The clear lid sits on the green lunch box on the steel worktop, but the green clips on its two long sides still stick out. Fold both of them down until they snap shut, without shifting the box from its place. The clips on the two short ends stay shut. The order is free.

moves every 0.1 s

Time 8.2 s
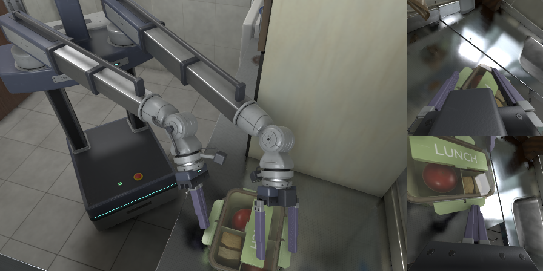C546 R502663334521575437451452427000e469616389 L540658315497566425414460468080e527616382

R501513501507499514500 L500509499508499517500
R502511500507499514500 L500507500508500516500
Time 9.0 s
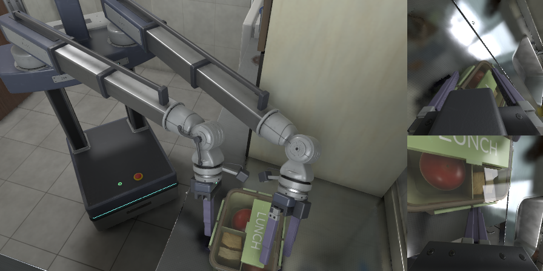C546 R504669333501585448464452420000e483616382 L539662315477573436429442460080e539616376

R508498498 L490498502
R508497499 L489498502501501503500
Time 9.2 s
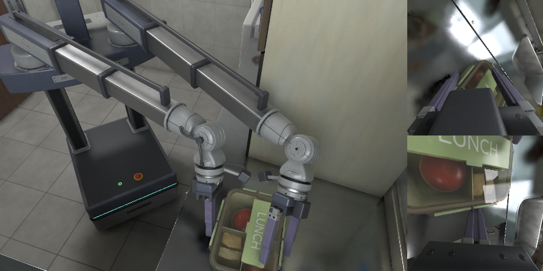C546 R505670333501585448464452420000e484616381 L539662315477573436429442460080e539616376

R507497499
hold
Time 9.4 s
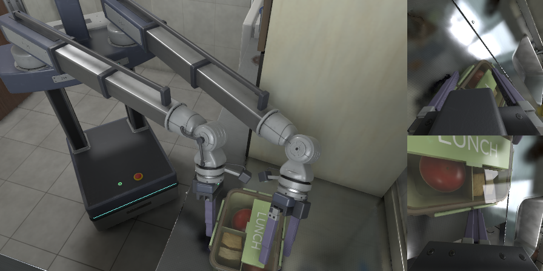C546 R505670333500585448464452420000e485616381 L539662315477573436429442460080e539616376

R507497499499499498500
hold
hold
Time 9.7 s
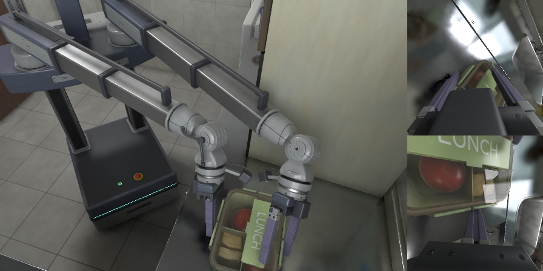C546 R505670333500585448464451420000e485616381 L539662315477573436429442460080e539616376

R500497501499499497540 L496497500500500500500
R494496503498499496540 L501497499499500498500
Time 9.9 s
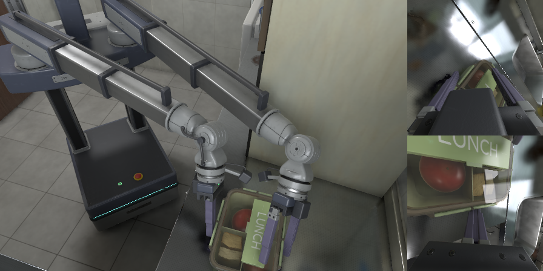C546 R505670333500585448464452420000e485616381 L539662315477573436429442460080e538616376

R490494504497499494540 L504496498497500495500
R489493503496500493540 L507496499496500493500
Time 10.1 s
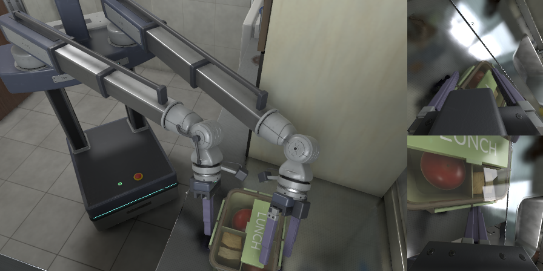C546 R503669334503584447463451421000e481616383 L540662315479573435427444461080e538616376

R492493502496500492540 L505495499496500492500
R494493502496500493540 L502495500496500492500
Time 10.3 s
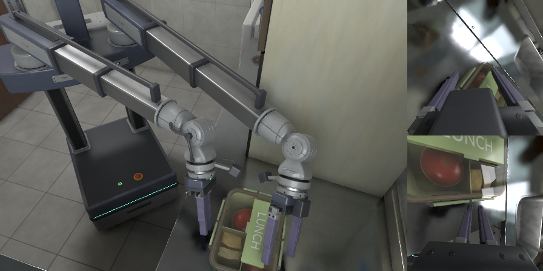C546 R502668334507583444460451422018e477616385 L541661314483572433424447463080e537616377

R496495502498500495540 L500496500497500494500
R498497501499500498540
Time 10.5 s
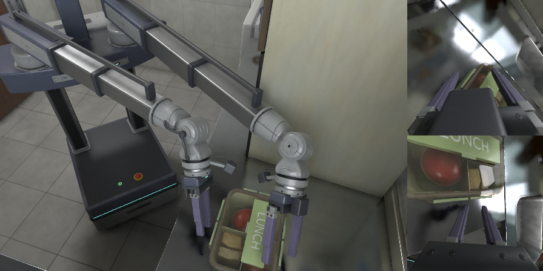C546 R501667334510581443459451423036e475616386 L541661314486571431422450464080e535616378

R500498500500500499540
R500498500499500500536
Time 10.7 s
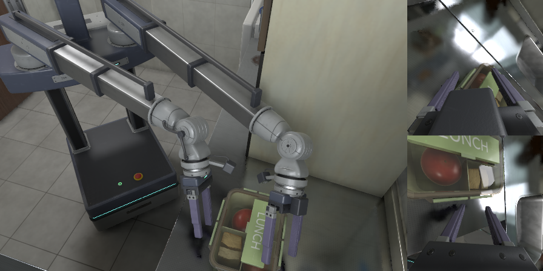C546 R501667334511581443458452423054e475616386 L542661314486571431421450464080e535616378

hold
hold
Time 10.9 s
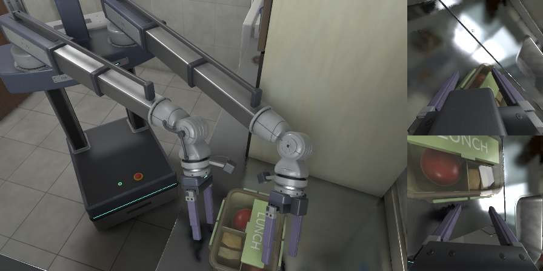C546 R501667334511581443458451423072e475616386 L542661314486571431421450464080e535616378

R499497501 L499497501
R499492501e500494500 L499491501e500494501
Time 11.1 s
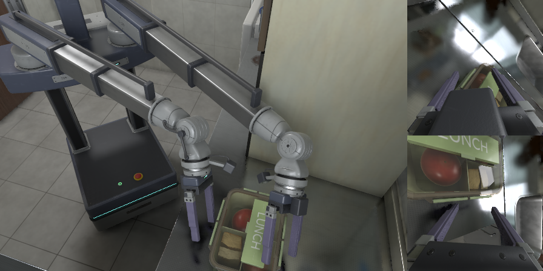C546 R501667334511581442458451423080e475616386 L542660314486571431421450464080e535616378

R499484501e500485500 L499483501e500485500
R499475501e500479501 L499474501e500479501
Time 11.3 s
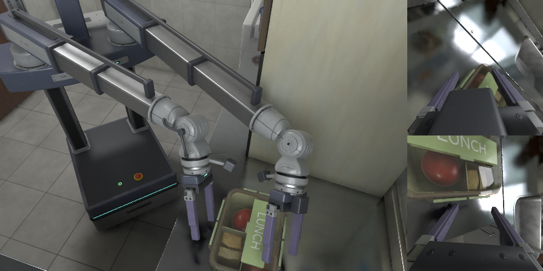C546 R501664334511581442458451423080e475613386 L542658314486571431421450464080e535613378

R499469501e499475503 L499468500e500475502
R500468501e499475503 L499467500e501475503
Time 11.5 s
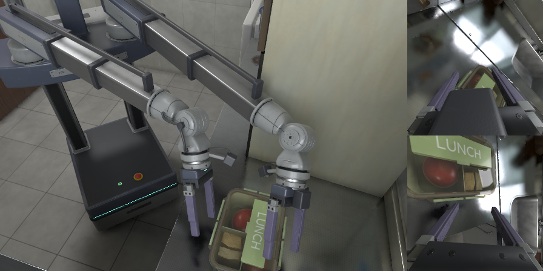C546 R501659334511581442458451424080e474608387 L541653314486570430421449464080e535608378

R500469500501500500500e500475502 L499469501e500475502
R499469500e499475501 L499469501e500475502
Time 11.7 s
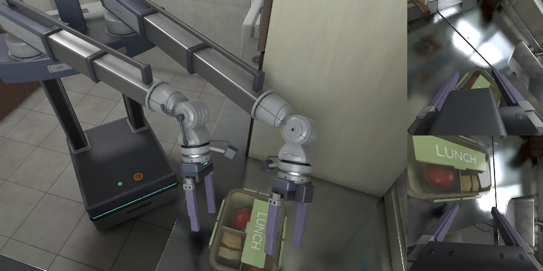C546 R501654335511580441458450424080e475603387 L541647314486570430422449465080e535603379

R498469500e499475501 L499469501e500475501
R498469500e499475501 L499470500e500475501
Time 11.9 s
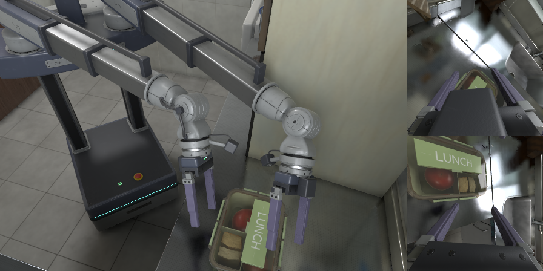C546 R501649334511580441458450424080e474598387 L541642314486569429422449465080e535598379

R499471500e500475499 L499472500e500475499
R499477501e501475496 L499477500e500475496
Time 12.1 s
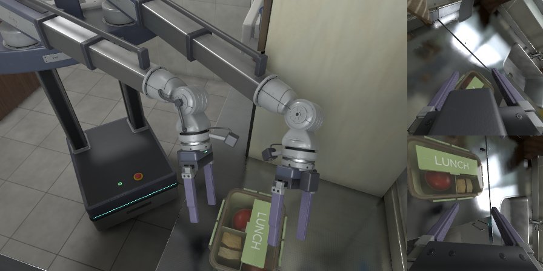C546 R501644334511580441458450424080e474593387 L542637314486570430422449465080e535593379

R499486501e501485497 L499485501e500485498
hold
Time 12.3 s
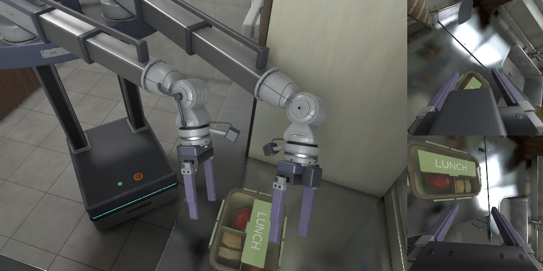C546 R501641334511581443458451423080e475589386 L541634314486571431421450464080e535589378

hold
hold
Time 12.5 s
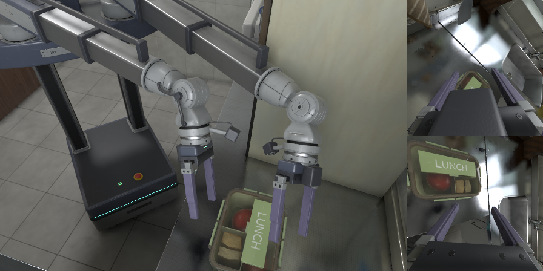C546 R501641334511581443458451423080e475589386 L541634314486571431421450464080e535589378

hold
hold
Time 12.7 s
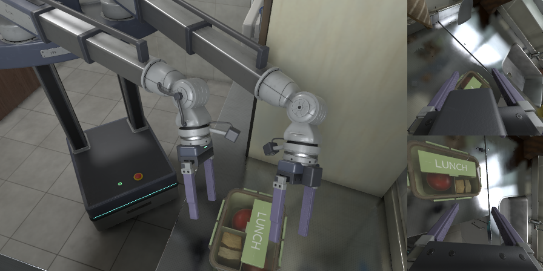C546 R501641334511581443458451423080e475590386 L542634314486571431421450464080e535590378

hold
hold
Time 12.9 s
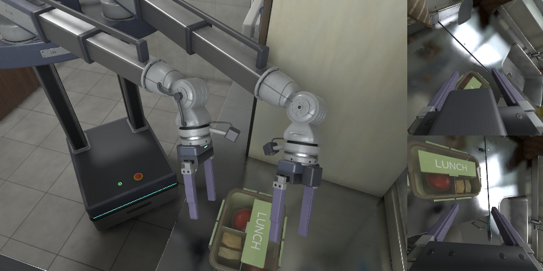C546 R501641334511581443458451423080e475590386 L542634314486571431421450464080e535590378

hold
L499498500
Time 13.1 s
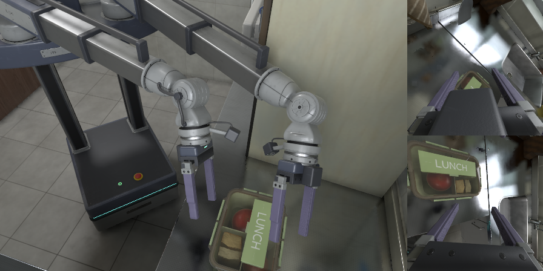C546 R501641334511581443458451423080e475590386 L542634314486571431421450464080e535590378

hold
hold
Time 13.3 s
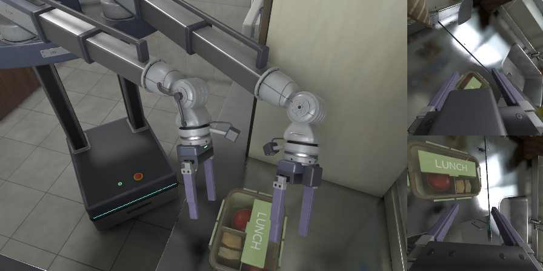C546 R501641334511581443458451423080e475590386 L542634314486571431421450464080e535590378

done
